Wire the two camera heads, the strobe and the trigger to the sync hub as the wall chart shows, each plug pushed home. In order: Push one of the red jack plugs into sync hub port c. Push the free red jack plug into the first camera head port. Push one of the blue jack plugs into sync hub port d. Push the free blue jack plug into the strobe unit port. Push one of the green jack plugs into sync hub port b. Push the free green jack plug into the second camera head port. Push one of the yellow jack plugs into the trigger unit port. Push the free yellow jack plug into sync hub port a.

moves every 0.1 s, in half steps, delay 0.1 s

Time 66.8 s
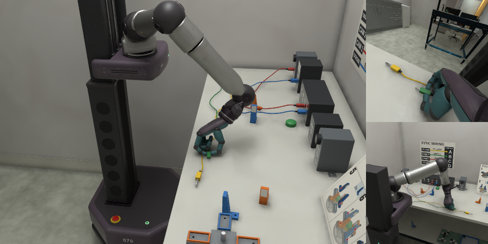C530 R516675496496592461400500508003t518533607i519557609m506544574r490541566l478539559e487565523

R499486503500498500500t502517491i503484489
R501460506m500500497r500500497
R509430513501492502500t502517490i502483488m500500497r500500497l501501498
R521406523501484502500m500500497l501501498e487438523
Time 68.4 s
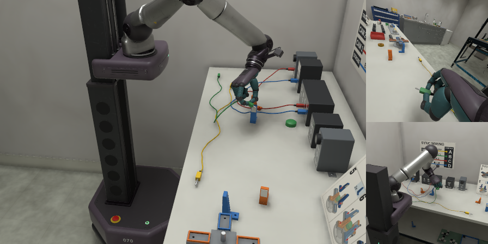C530 R556645531512592462418488444002t518534606i519557609m506545563r490542556l478542551e505549543

R590468583494452506500
R591468585493452504500
R593474588493452504500
R596484589493452504500
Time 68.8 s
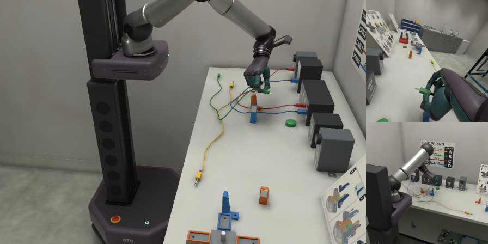C530 R571640545520591463436483425002t518534606i519557609m506545563r490543556l478542551e513548553

R595500592493454504500e552528554
R593518595493454504500
R588540591494456501500
R582560585494458501500
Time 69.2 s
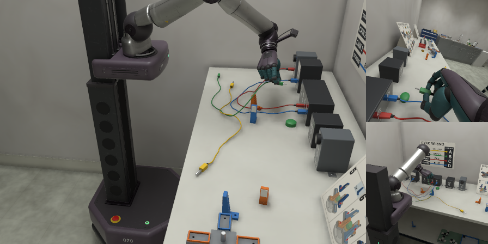C530 R588641560526590466459478411002t518534606i519557609m506545563r490543556l478542551e522552562

R573582572493462499500
R561602554493464499500
R547604536496472500500
R530588518
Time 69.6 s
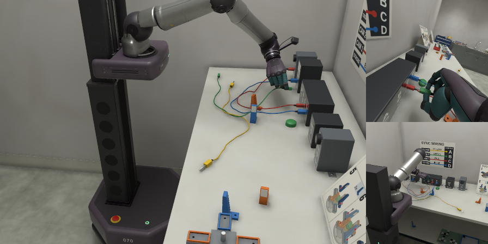C530 R600655572533589468479474406002t518534606i519557609m506545563r490543556l478542551e531562571

R517562507499492498500
R507538501
R502520499
hold
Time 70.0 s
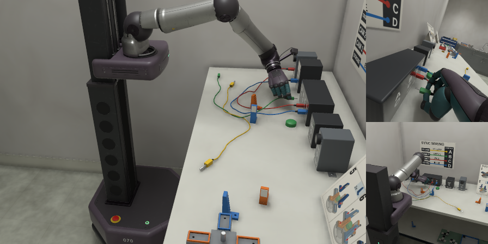C530 R604665574535589470484474405002t518534606i519557609m506545563r490543556l478542551e535571574

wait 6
R496498497
hold
R497498495
R498498496
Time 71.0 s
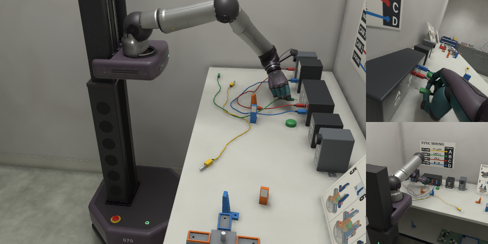C530 R604666574535589470484474405002t518534606i519557609m506545563r490543556l478542551e535572574

hold
hold
R508498498501504497500
R518498495500508496500
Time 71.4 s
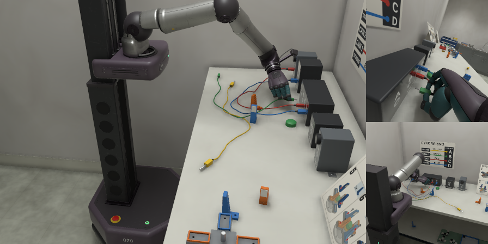C530 R604666573535589470484474405002t518534606i519557609m506545563r490543556l478542551e535571574

R522498495
R522498495499506498500
R520496496
R520496496
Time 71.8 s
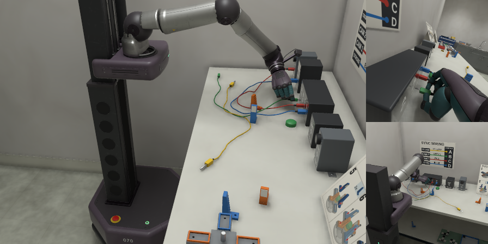C530 R608666572535588468479474406002t518534606i519557609m506545563r490543556l478542551e536574576

R520498498
R521498500
R522498499
R524498498
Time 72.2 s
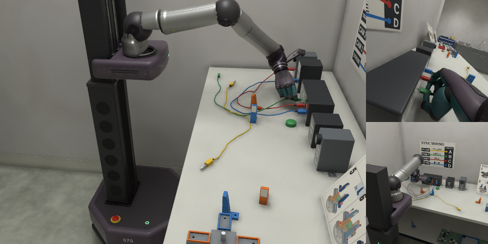C530 R611666572535588468479474406002t517534606i519557609m506545563r490543556l478542551e537576577

R526496497
R528496496t504516491i504482486
R524496498
hold
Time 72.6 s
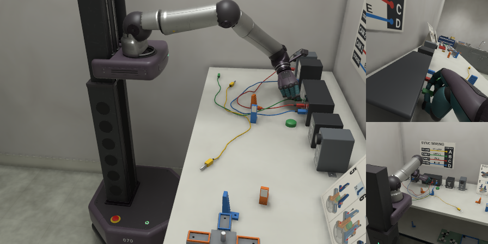C530 R614665572535588468479474406002t515535606i518557609m506545563r490543556l478542551e537577579

hold
hold
R503498501t504512494i503485490
R497498499t501504498i501495497
R496498500t500499500i500501500
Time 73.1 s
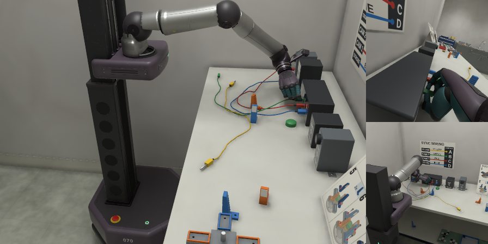C530 R614666572535588468479474406002t516535606i519557609m506545563r490543556l478542551e538578579

R497498499t500496501i499503500
Rt500494502i499505500
R496496500t501497500m500499503r500499502l500499501
R484480509t500493500i499508499m500499505r500498503l500500502
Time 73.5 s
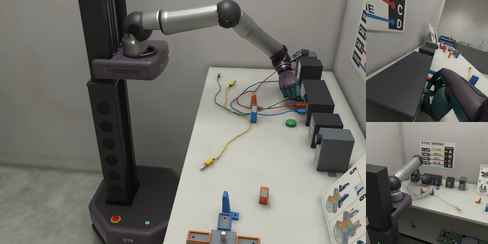C530 R614666572535588468479474406008t515530607i518561609m506545563r490543556l478542551e537577579

R470464521502496499500t501496499m500499507r500498506l501498505
R449454544504486498500t501497500m500500506r500500504l500499503e481444478
R431458562504472500500i500501500m500500506r500500503l501497504e474428478
R421472577504462500500r500500502l501498503e472432479
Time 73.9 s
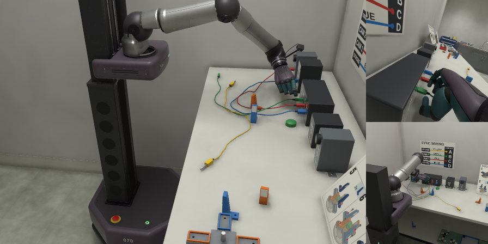C530 R609660577537588470483475405015t516526606i517568608m506544570r490541561l478540555e536572577

R419488582507456501500m500500503
R423500580508456502500r500500502l500500502
R428506577508454502500r500500502
R431508574508454502500
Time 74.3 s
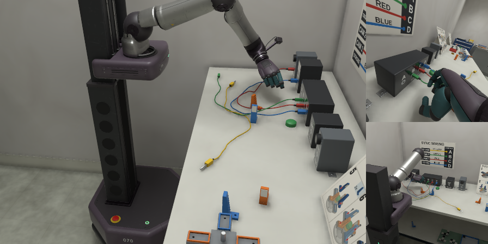C530 R597658590542589483507478403015t517526606i517568608m506544574r490541564l479538558e531561574

R433508573508454502500r500500502l500501501
R435508569506454503500
R437506568506454503500
R439506567506454503500
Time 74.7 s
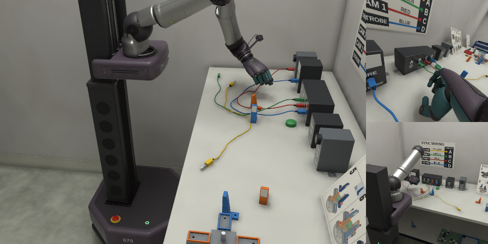C530 R586660603544590498533482407015t517526606i517568608m506544574r490541566l479539559e529556574

R439506567507454505500e491486491
R439506565507454505500
R439506565507454505500
R440506566506454506500
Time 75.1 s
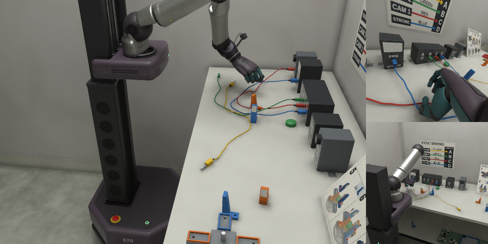C530 R576661615540591512556486418015t517526606i517568608m506544574r490541566l479539559e527553573

R440506569506454506500
R440506569506452506500
R438508570506452506500
R436508571506454506500e504504503
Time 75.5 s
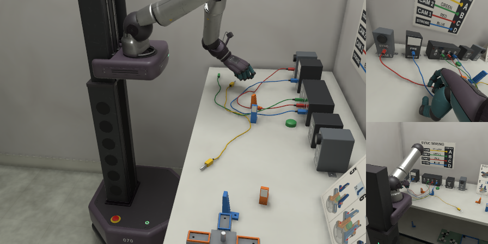C530 R566663627532592525576491436015t517526606i517568608m506544574r490541566l479539559e527552574

R434508572504454507500e506508506
R432508576504454507500
R429508579503454505500
R426508586503454505500
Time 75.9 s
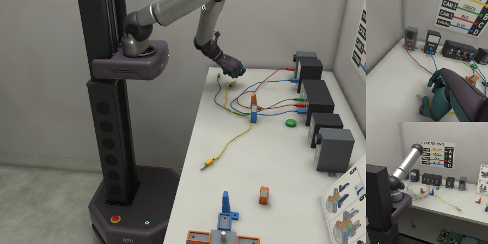C530 R555664639520592533591495458015t517526606i517568608m506544574r490541566l479539559e528552575

R426508586503456505500
R435506574501464506500
R448506555501474506500
R466502534502484504500
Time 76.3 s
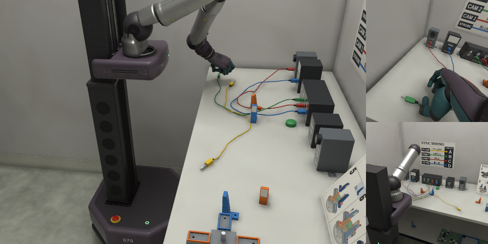C530 R543666653509592537598498480015t517526606i517568608m506544574r490541566l479539559e530554581

R479502520
R489500508500496500500e504508500
R495498503500498500500e503506496
Re500502496
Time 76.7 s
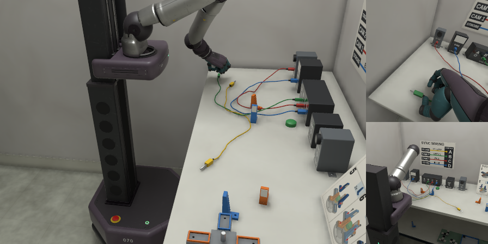C530 R540666657506592538599500485015t517526606i517568608m506544574r490541566l479539559e531555584

hold
hold
R502508508
R503518519
R506530524
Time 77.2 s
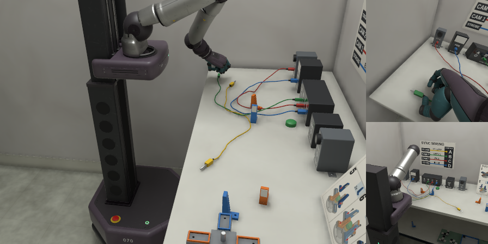C530 R540666657506592538599500486015t517526606i517568608m506544574r490541566l479539559e531556583

R503538523
R503538514502500499500
R499536507t501505500i501495500
R498524501
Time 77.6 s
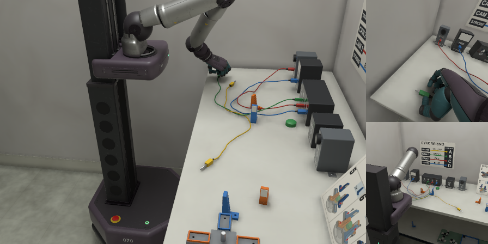C530 R541672661506592539599500486015t517526606i517568608m506544574r490541566l479539559e535562588

R499514498i501495500
Rt500502500i500495500
Ri500495500
Rt500502500i500495500
